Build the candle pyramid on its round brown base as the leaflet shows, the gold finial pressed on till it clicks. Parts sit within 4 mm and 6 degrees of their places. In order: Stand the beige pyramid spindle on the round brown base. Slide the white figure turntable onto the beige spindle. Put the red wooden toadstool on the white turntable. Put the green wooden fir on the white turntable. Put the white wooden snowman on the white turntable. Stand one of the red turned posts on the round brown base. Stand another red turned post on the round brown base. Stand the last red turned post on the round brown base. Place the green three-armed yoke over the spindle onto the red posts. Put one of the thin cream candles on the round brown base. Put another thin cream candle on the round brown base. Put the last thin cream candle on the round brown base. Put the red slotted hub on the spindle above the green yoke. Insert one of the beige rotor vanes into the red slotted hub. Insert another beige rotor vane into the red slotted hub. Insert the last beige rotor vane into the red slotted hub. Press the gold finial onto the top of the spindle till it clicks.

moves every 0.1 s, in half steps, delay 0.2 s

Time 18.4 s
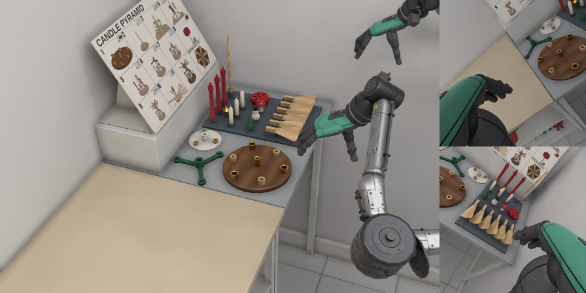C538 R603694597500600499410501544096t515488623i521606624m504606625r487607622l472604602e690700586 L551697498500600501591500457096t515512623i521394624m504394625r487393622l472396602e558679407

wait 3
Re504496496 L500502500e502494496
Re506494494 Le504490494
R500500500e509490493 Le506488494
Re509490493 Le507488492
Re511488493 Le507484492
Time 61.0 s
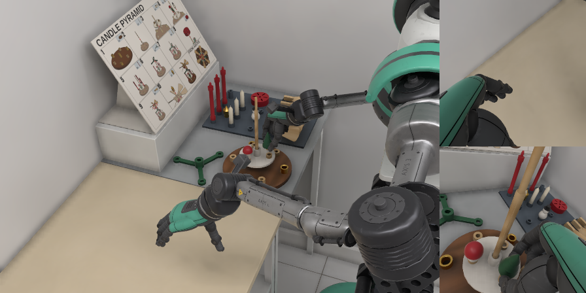C538 R521741559471595491470500595013t516528624i515567625m506545563r490543556l478542551e625698564 L471708442500600500593500465096t515512623i521394624m504394625r487393622l472396602e546631373

hold
hold
R500500498
R502502498502500498500
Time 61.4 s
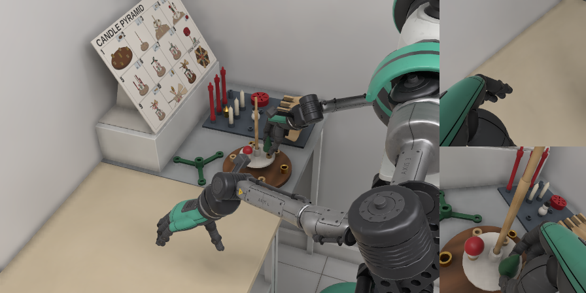C538 R522743559471595491471500596013t516528624i515567625m506545563r490543556l478542551e625698564 L471708443500600500593500465096t515512623i521394624m504394625r487393622l472396602e546631372

R504506498502502498500
R502508498502504498500
R500510498
R500510498500504500500
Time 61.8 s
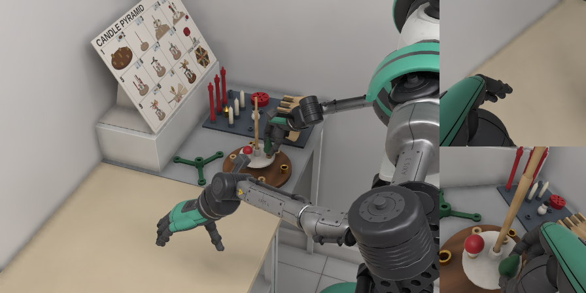C538 R522744558472596493472499596013t516528624i515567625m506545563r490543556l478542551e625699563 L471708443500600500593500465096t515512623i521394624m504394625r487393622l472396602e546631372

R500512498500504500500
R500510500500504500500
R500504500
hold
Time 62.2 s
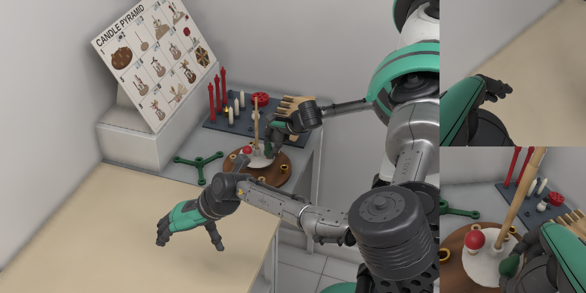C538 R522746558472596494474499597013t516527624i515567625m506545563r490543556l478542551e624699562 L471708443500600500594500465096t515512623i521394624m504394625r487393622l472396602e546631372

hold
Rt500510498i501491498
R500498500t500504499i501496499
Rt500499500i500501500
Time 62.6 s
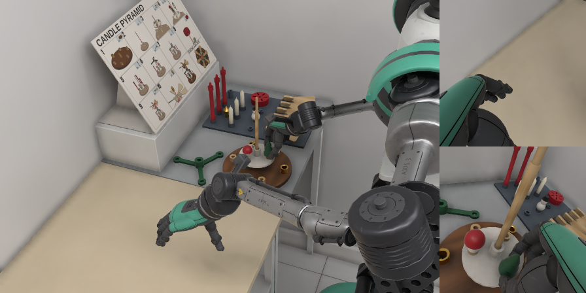C538 R522747558472596494475499597014t515527624i515567625m506545563r490543556l478542551e624699562 L471708443500600500594500465096t515512623i521394624m504394625r487393622l472396602e546630372

hold
Rt500498500i500501500
R500496500t500498500i500502500
R500484500t500496500i500504500
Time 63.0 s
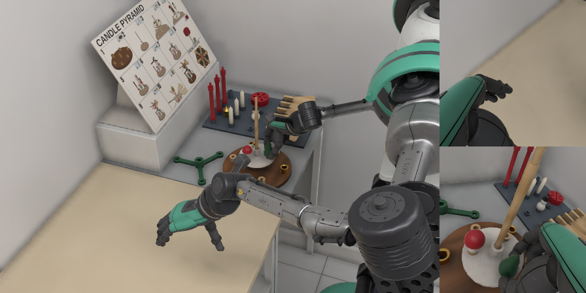C538 R522746558472596494475499597016t515526624i515568625m506545563r490543556l478542551e624699562 L471708443500600500593500465096t515512623i521394624m504394625r487393622l472396602e546631372

R500468500i500503500m500500501
R500446502t500497500i500502500m500499505r500499502l500499501
R500430504m500500506r500498506l501498505
R499440518500498498500m500500506r500498505l500498504e489496519
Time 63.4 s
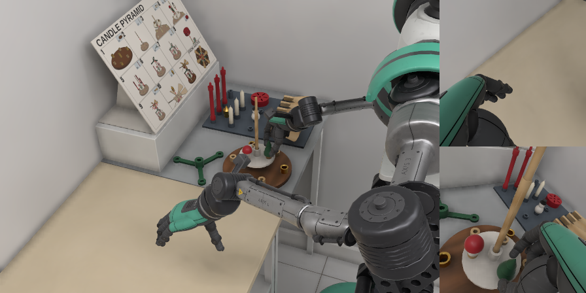C538 R522739558472596494475499597021t515522624i515572625m506544565r490543556l478542551e624699562 L471708443500600500593500465096t515512623i521394624m504394625r487393622l472396602e546631372

R495458538500494494500m500500506r500497505l501499506
R489472571503488490500m500499505r500498503
R487482599505484486500r500499503l501500504
R486490615505480484500l500500502
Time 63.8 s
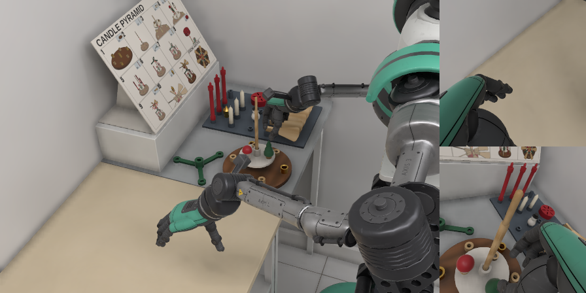C538 R520729569478597494469499595022t515521624i515572625m506543573r490539563l479539558e622697568 L471708442500600500594500465096t515512623i521394624m504394625r487393622l472396602e546631372

R486500623505478484500r500500502e493466568
R486514623507478486500r500501501e494464564
R486526619509480487500r500501501e491466551
R486540615509482487500r500501501e485472541
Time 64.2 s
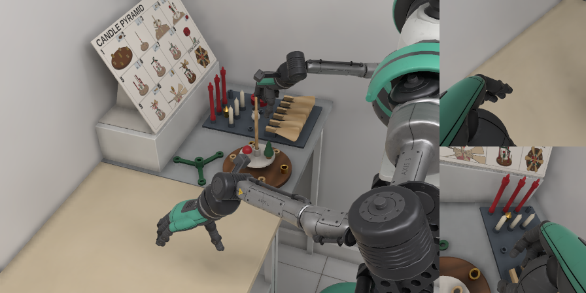C538 R518730593489599494456500590022t515521624i515572625m506543574r490539565l478539559e620691582 L471708443500600500593500465096t515512623i521394624m504394625r487393622l472396602e546631372

R487548607507482486500
R490548590507484488500
R493540568507488492500
R497538538
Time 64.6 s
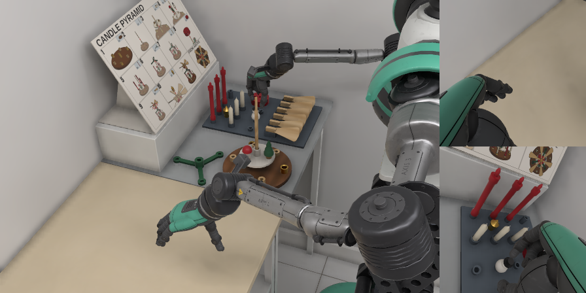C538 R516739616500600498444501583022t515521624i515572625m506543574r490540566l478539559e616686589 L471708443500600500594500465096t515512623i521394624m504394625r487393622l472396602e546631372

R499532514502498500500
R500520500
hold
hold
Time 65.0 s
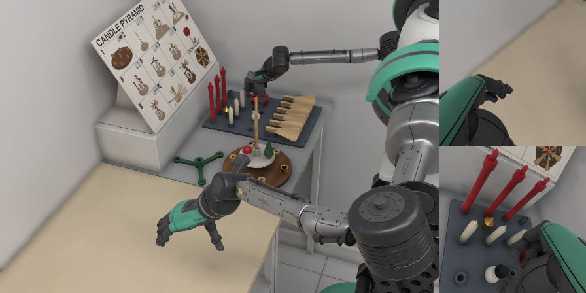C538 R516746621502600500441501581022t515521624i515572625m506543574r490540566l478539559e614685589 L471708443500600500593500465096t515512623i521394624m504394625r487393622l472396602e546631372

hold
R500512500t500502500i500499500
R500526500498500498500t500507499i500494499m500500499r500500498l501500499
R500530500t500502500i500499500m500500501r499500500l501500500
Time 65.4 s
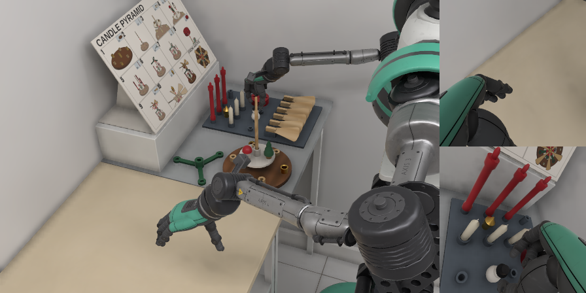C538 R516747621501600500441501581021t515522624i515572625m506543574r490540566l478539559e614686589 L471708443500600500594500465096t515512623i521394624m504394625r487393622l472396602e546631372

R500526500t500505499i500495499m500500499r500500499l500500499
R500518500t500501501i500498501m500500501r500500501l500500501
R500510500t500502501
R500506500t500502501i500498501
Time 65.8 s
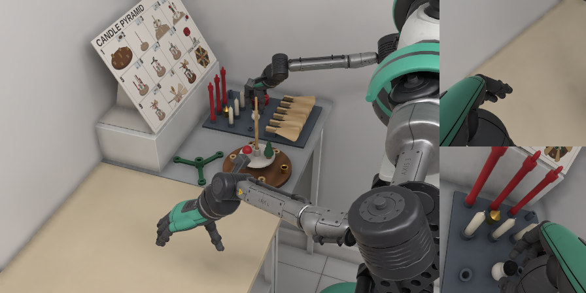C538 R516753621503600499441502581014t515527624i515568625m506543574r490540565l479539559e612687587 L471708443500600500593500465096t515512623i521394624m504394625r487393622l472396602e546631372

R500504500t500504500i500495500
R500502500t500505500i500494500
Rt500505500i500494500
Rt499505500i500494500
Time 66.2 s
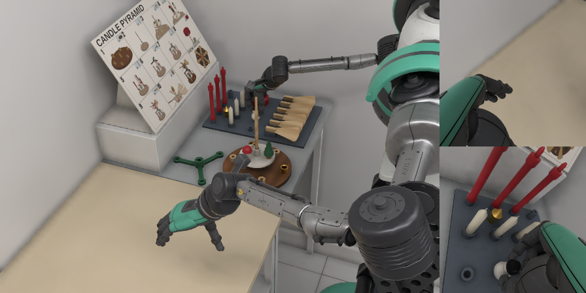C538 R516753621502600499441502581008t515530625i515563626m506543574r490540566l479539560e612687587 L471708443500600500593500465096t515512623i521394624m504394625r487393622l472396602e546631372

R502500500t500503499i500496499
Rt500507497i501492497m500500498r500500498l500500499
Rt501511496i502489496m500500497r500500497l500500497
R500498500t502512496l501500497
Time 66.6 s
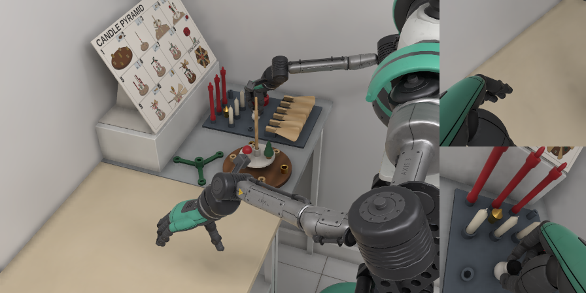C538 R516753621502600499441502581007t515531625i515561626m506543574r490540566l479539559e612687587 L471708443500600500593500465096t515512623i521394624m504394625r487393622l472396602e546631372

R500484500i502489497m500500497r500500497
R500468496500498500500t501512497m500500497r500500497l501501498
R499456480500492500500m500500497l500500498
R497446460500484500500t501511497m500500497r500500497l500500498
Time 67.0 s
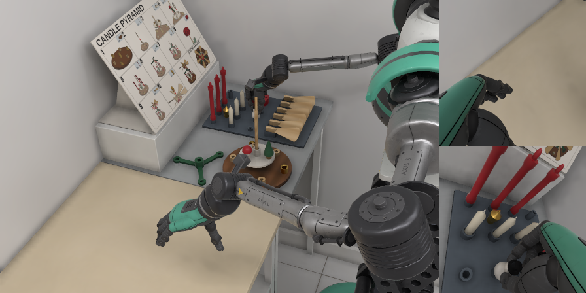C538 R516750621502600499441502581005t515532624i516561626m507543570r490540562l479540556e613686588 L471708443500600500593500465096t515512623i521394624m504394625r487393622l472396602e546631372

R495438431500472500500m500500497l500500498e523484518
R494436407500462500500m500500497r500501497l500501498
R493444391500456500500
R492458383500454500500m500500497r500501498l500501498
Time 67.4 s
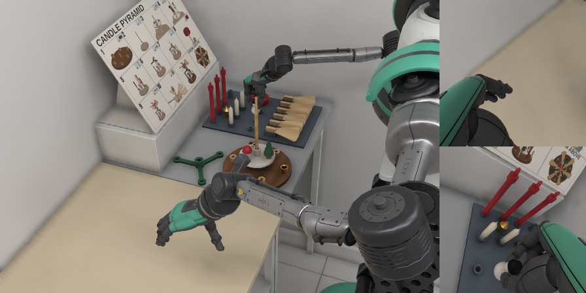C538 R514737607502600500426501568005t515532624i516561626m507543566r490540559l479540553e618684591 L471708443500600500593500465096t515512623i521394624m504394625r487393622l472396602e546630372

R492480377500452500500
R492498381498452500500
R493510401498460500500m500501499r500501499l500501499
R495514427500470500500
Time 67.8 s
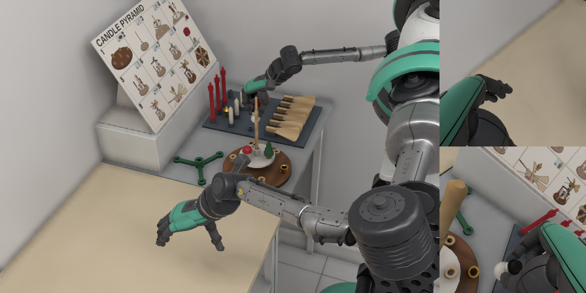C538 R513732582501600501408501538005t515532624i516561626m507544564r490541557l478541552e618684590 L471708443500600500593500465096t515512623i521394624m504394625r487393622l472396602e546630373

R497522460500482500500
R497524484t502511497r499501499
R500516496
hold
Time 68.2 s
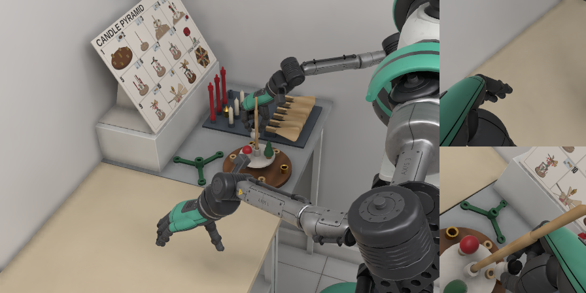C538 R512736571501600502403501524006t515532624i516561626m507544563r490542556l478542551e617686588 L471708443500600500593500465096t515512623i521394624m504394625r487393622l472396602e546630373

hold
R500500500
hold
R500504498506500502500
R500508496512500505500
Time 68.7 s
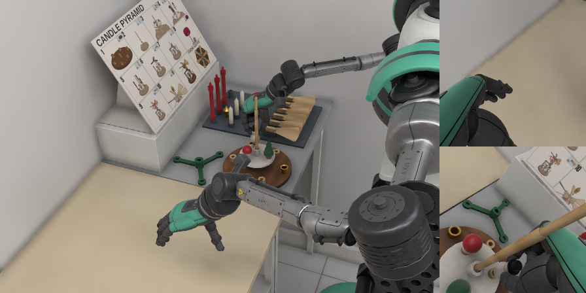C538 R512737571501600502403501524006t516532624i516561626m507544563r490542556l478542551e617686588 L471708443500600500594500465096t515512623i521394624m504394625r487393622l472396602e546630373

R500510496510500503500
R500510498
R498510500500498500500
R498510500
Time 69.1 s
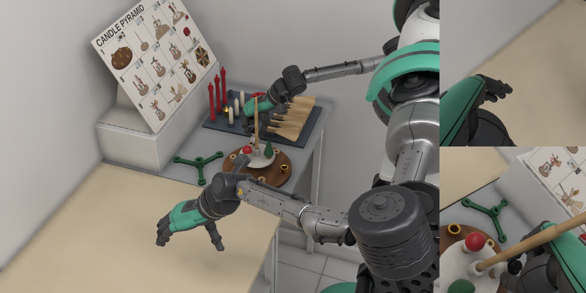C538 R512739571500600508403498524006t516532624i516561626m507544563r490542556l478542551e618687586 L471708443500600500594500465096t515512623i521394624m504394625r487393622l472396602e546630373

R500508500
hold
R500502500
hold
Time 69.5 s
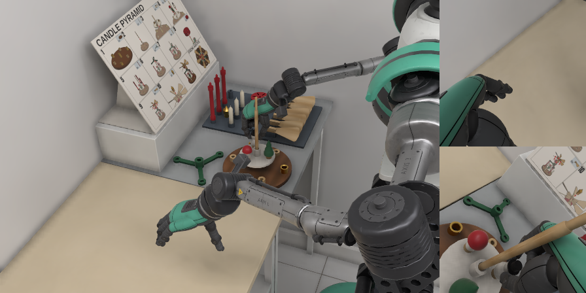C538 R512741571499600507403498523006t516532624i516561626m507544563r490542556l478542551e618688586 L471708443500600500593500465096t515512623i521394624m504394625r487393622l472396602e546630373

hold
R500498500t501507498i501492497
Rt500502500i500498500
R500498500t500499500i500501500
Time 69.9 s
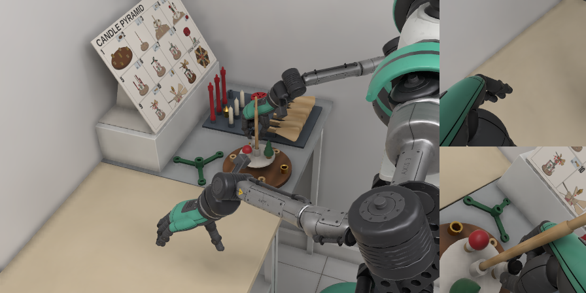C538 R512741571499600507403498523006t516532624i516561626m507544563r490542556l478542551e617688586 L471708443500600500593500465096t515512623i521394624m504394625r487393622l472396602e546630373

Rt500499500i500502500
R500498500t500498500i500502500
R500496500t500498500i500502500
R500486500t500494500i500507500m500500502r500499502l500499501e497494510
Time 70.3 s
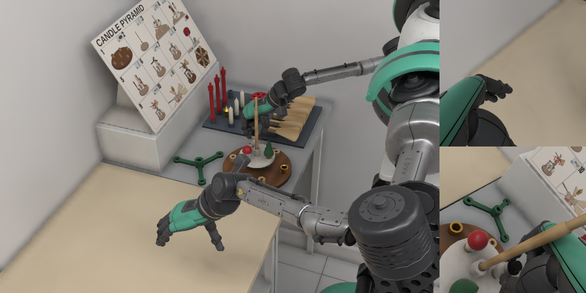C538 R512741571499600507403498523009t516530624i516563626m507544563r490542556l478542551e617688586 L471708443500600500593500465096t515512623i521394624m504394625r487393622l472396602e546630373

R500474502t500494500m500497504r500498506l501498505
R500456504m500498507r500499505l500499503
R495446508t499499500i499500500m500499507r500499503l501498505
R482454525t499497500i499503500m499501506r500500502l501499504
